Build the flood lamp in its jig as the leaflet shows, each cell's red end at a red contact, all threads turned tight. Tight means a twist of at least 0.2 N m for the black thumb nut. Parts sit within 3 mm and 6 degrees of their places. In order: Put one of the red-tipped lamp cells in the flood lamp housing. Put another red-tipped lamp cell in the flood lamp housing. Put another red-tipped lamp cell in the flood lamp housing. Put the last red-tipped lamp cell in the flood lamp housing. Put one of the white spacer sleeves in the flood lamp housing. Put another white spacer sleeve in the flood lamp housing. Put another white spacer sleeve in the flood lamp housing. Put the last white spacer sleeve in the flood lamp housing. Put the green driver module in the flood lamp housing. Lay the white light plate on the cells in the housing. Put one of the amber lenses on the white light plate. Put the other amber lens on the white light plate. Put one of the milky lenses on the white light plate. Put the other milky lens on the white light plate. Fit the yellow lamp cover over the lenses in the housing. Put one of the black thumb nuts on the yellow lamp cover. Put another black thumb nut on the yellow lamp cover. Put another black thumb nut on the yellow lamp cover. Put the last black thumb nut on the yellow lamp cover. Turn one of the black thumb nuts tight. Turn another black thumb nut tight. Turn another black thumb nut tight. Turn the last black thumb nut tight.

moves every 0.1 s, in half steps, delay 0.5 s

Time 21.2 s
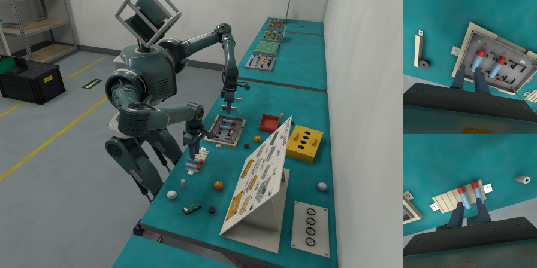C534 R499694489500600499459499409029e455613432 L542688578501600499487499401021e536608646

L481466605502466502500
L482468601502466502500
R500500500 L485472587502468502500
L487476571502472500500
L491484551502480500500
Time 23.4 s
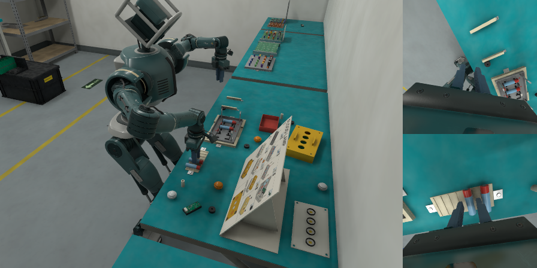C534 R500702491500600500468500405029e461616434 L532670631500600499554499416021e487635688

hold
hold
hold
hold
hold
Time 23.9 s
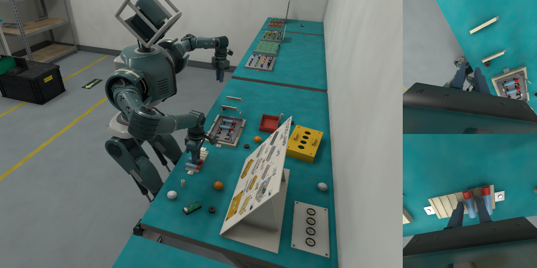C534 R500703491500600500469500405029e461617434 L532670631500600499554499416021e487635688

R500490500
R500478500500504500500
R500474502500514500500
R503474505500528500500
R510472516500546500500e514482509
R516468527500560500500e526476515
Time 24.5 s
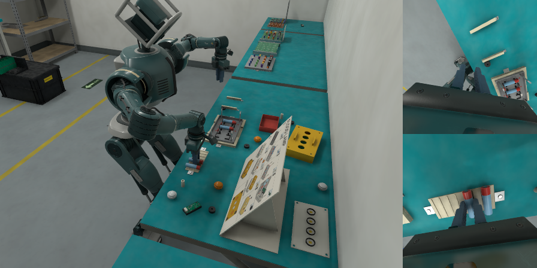C534 R500703491500600500469500405017e461617434 L532670631500600499554499416021e487635688

R523464538502568500500e536478523
R527464545502574500500e544476529
R532464550502576500500e549478534
R533466554502574500500e550480538
R533470556502574500500e550480542
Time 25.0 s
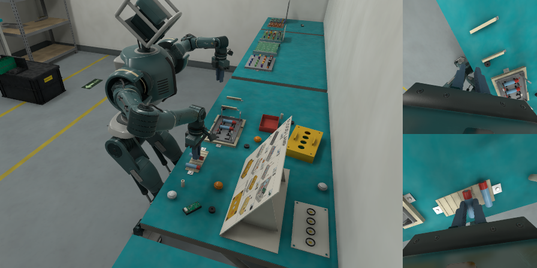C534 R500697493500600500450500414017e461614434 L532670631500600499554499416021e487635688

R533472556502574500500e549478544
R535474556502576500500
R535478556502576500500
R536482558502576500500
R536484558500576500500
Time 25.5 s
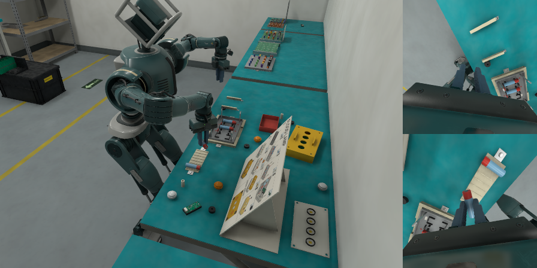C534 R508688505500600500407500464017e473608442 L532670631500600499554499416021e487635688

R534486558500576500500e538480557
R533490556502576500500e532478558
R535494556502576500500e532486558
R535500556500576500500
R533506556500576500500
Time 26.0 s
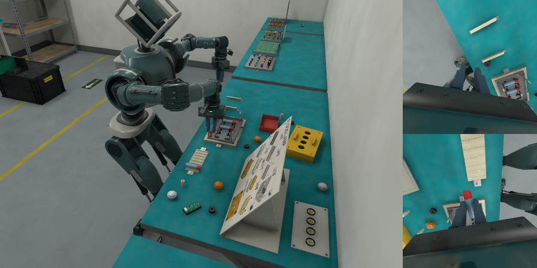C534 R518681520500600500405500532017e486603455 L532670631500600499554499416021e487635688

R533514554502578500500 L498500500500498500500
R529528549502576500500
R526542541500572500500 L500500500
R519552531500564500500
R515554519502552498500
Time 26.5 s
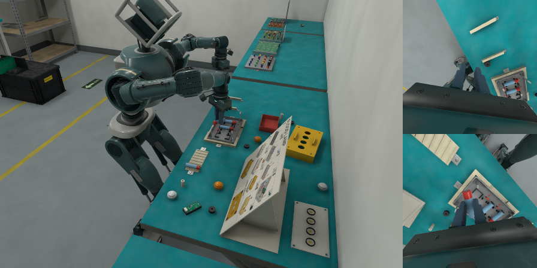C534 R527679535500600500449500586017e496599471 L532670631500600499554499416021e487635688

R506548509500534498500
R503534503500520500500
R501520504500512500500
R502512500500506500500
hold
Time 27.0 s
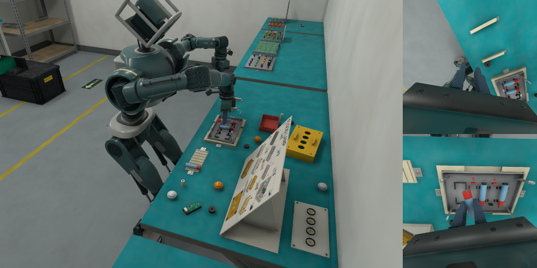C534 R534688547499600500513500599017e503603485 L532670631500600499555499416021e487635688

hold
hold
hold
hold
hold
